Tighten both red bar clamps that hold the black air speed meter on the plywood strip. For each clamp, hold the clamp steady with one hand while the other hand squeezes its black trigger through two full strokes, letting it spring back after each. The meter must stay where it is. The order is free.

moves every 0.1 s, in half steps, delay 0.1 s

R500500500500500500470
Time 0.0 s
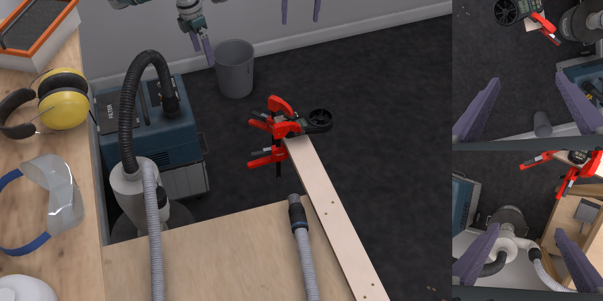C548 R467738555513599496546491412080e411695580 L537729577495600494400495492080e568695621

R509502501498494501500 L495510498497500503500
R523508499493482503500 L486526497494498511500e516506519
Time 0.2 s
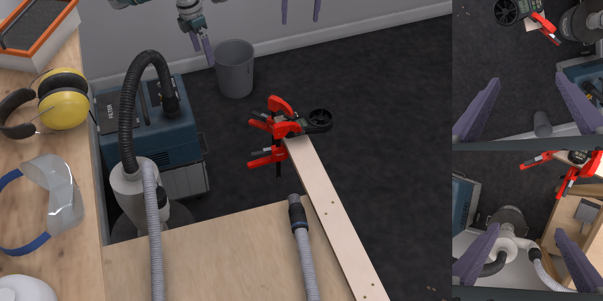C548 R467738555513599496546491412080e411695580 L537729577495600494400495492080e568695621

R537512501488468503500 L478542498488496520500e526512533
R545514499484458502500 L473552496484494526500e530526544
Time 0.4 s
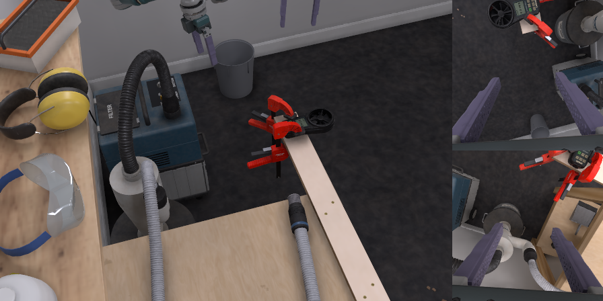C548 R470739555512599494553489416066e413695580 L535732576490599491401490491080e569696622

R549516500480450504500 L467558494480494531500
R553516498478442504500 L467560492478494537500
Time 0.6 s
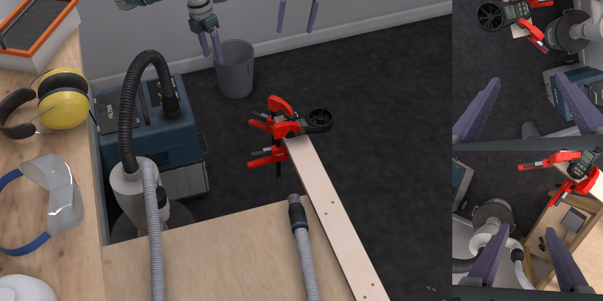C548 R475741555512599490566484427050e416695579 L532738576481597485403479490080e572698627

R553516498477438507500 L467558494476494537500
R553514498476438505500 L467554494474492538500
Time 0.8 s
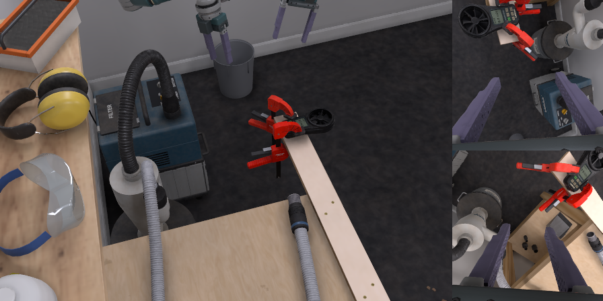C548 R480742555513598485581481444050e419696579 L528745575469592477407466490080e575703633

R551514499476440505500 L469548493474492538500
R549514500476438505500 L468546491475492540500
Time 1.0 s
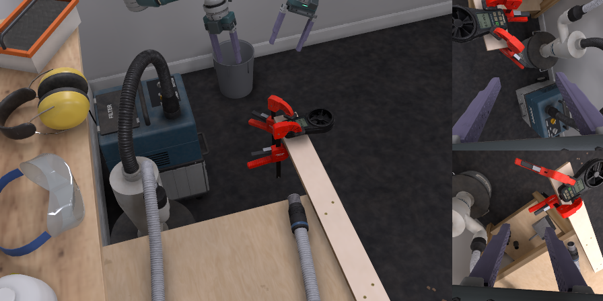C548 R486744555515597479591479465050e423696578 L525750575457585468412453491080e577707640

R549512500476438505500 L470546490475494540500
R549512500476438505500 L471546492475494540500
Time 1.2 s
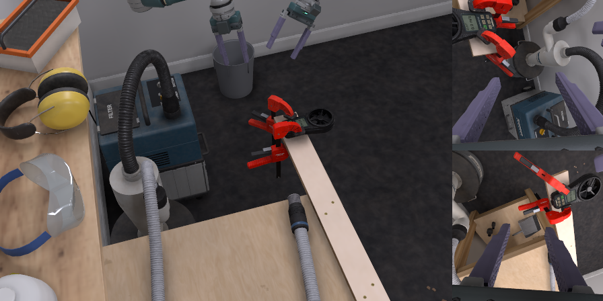C548 R491745555518595475597479488050e425697578 L522755574447575460420440494080e579711646

R549514500476438505500e515500500 L472544494476492537500
R549514500476438505500 L472544494476492537500
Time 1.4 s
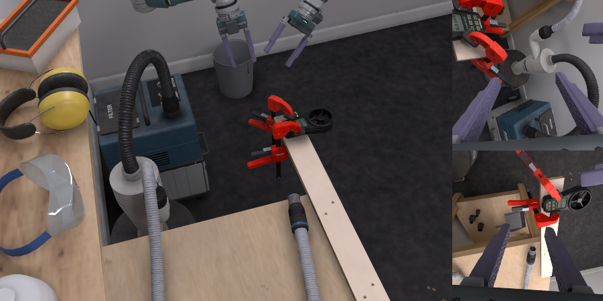C548 R496747555522593471597481512050e428697578 L519760573438562452430429498080e578714651

R552512501476438505500 L471548492476492537500
R556514501476438505500 L473554491476492537500
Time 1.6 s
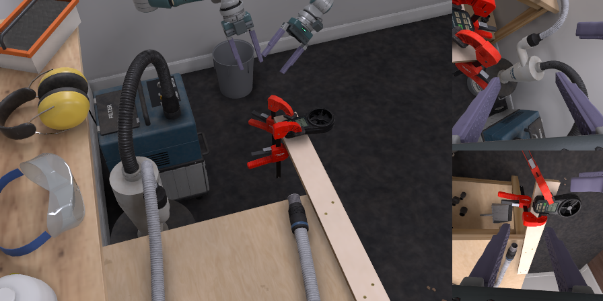C548 R501748555527591469592485535050e429697578 L516765573432549446440420503080e577719654

R556516501478442504500 L474554495477492535500
R553516503480448504500 L477552496478492530500
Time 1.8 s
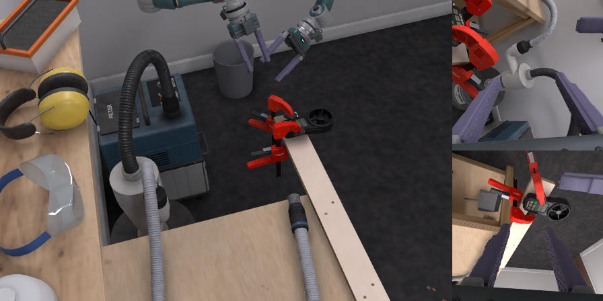C548 R507750555532589468583491556050e432698579 L513770572428535441451413508080e571728657

R546512503484458502500 L480544497482494524500
R539510502486468503500 L480538499486496519500
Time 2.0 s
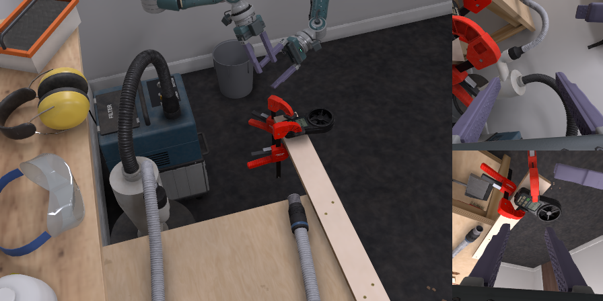C548 R513751555536587468571496570050e435699579 L511776571426523436461409513080e563738660

R528506500492480501500 L487526499492498512500
hold
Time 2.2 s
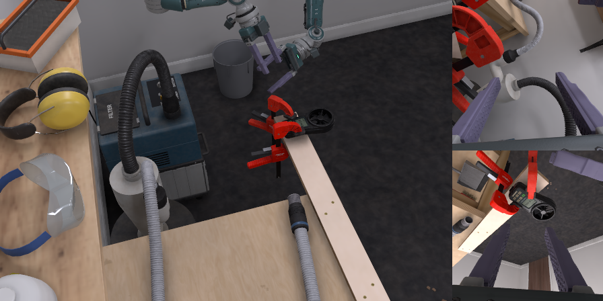C548 R517752556539587468564500577050e437700580 L509779571426515435467407517080e556743659

R503500501500498500500 L499502498
R500500500 L500500500499500498500
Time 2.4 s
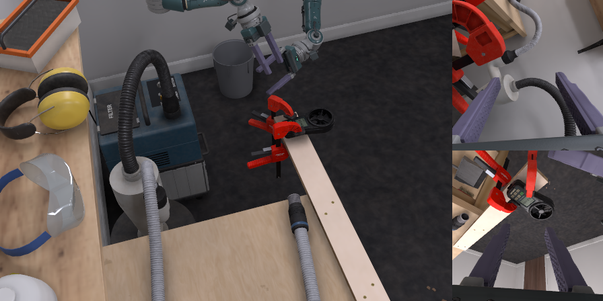C548 R517752556539586469562500578050e438700580 L508780571426514434468407517080e553744659

hold
hold
L500502500
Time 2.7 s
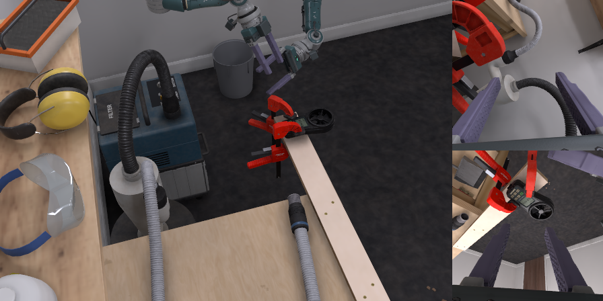C548 R517752556539586469562500578050e438700580 L508780571426514434467407518080e553744659

R500508500e500502500 L500508500e500508500
R500520500e500516500 L500520500e500520500
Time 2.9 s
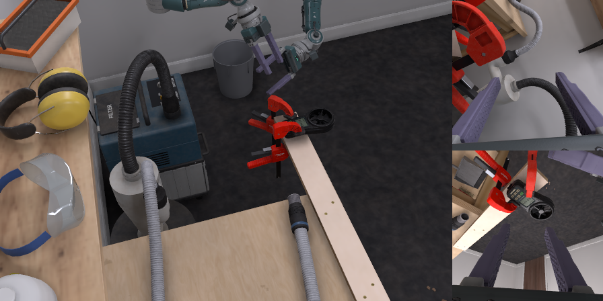C548 R517753556539586469562500578050e438700580 L508780571426514434467407518080e553744659

R500534500e500532500 L500534500e500534500
R500546500e500544500 L500546500e497542499
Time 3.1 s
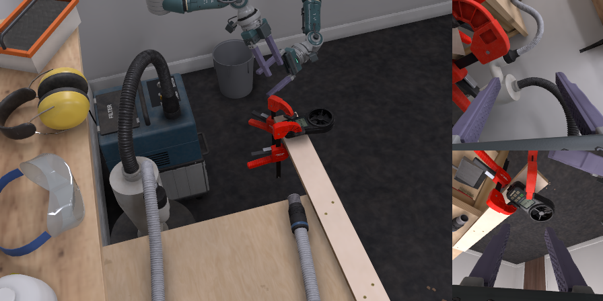C548 R517755555539586469562500578050e438701580 L508783571426514434467407518080e553746659

R500554500e500548500 L500552500e494546496
R500548500e500546500 L500548500e497544497
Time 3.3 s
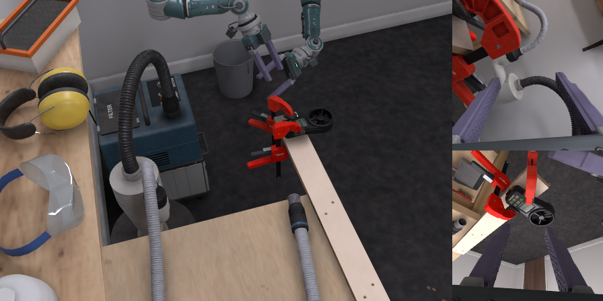C548 R517761555539586469562500578050e438706580 L508788571426514434467407518080e553750659

R500542500e500542500 L500542500e500542500
R500540500e500540500 L500540500e501542502
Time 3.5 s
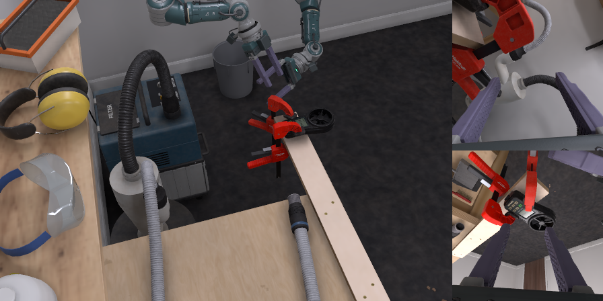C548 R517766555539586469562500578050e438711580 L508793571426514434467407518080e552755658

R500542500e500542500 L500542500e500542500
R500540500e500542500 L500542500e500542500
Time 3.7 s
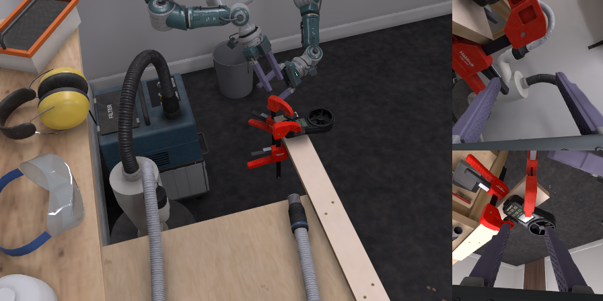C548 R517770556539586469562500578050e438715580 L508798571426514434467407518080e552760658

R500544500e500544500 L500544500e499542498
R500542500e500542500 L500542500e500542500
